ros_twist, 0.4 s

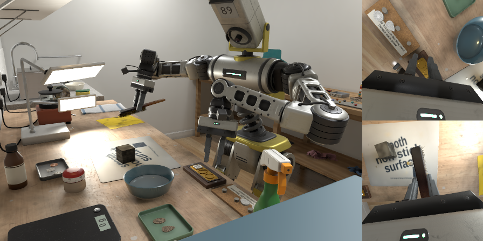R 374 -283 1039, 29 -2 -96, -3 -100 1, 24. L 387 178 971, 28 12 -95, 55 -83 6, 26. Base. Camera 944 734 1324, -59 -75 -29, -79 62 0

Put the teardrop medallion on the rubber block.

right_twist: {linear: {x: 0.000, y: 0.000, z: 0.000}, angular: {x: 0.00, y: 0.00, z: 0.00}}
right_gripper: {position: 0.000}
left_twist: {linear: {x: 0.007, y: 0.088, z: 0.002}, angular: {x: -0.07, y: 0.02, z: 0.70}}
left_gripper: {position: 0.032}
cmd_vel: {linear: {x: 0.000, y: 0.000}, angular: {z: 0.000}}
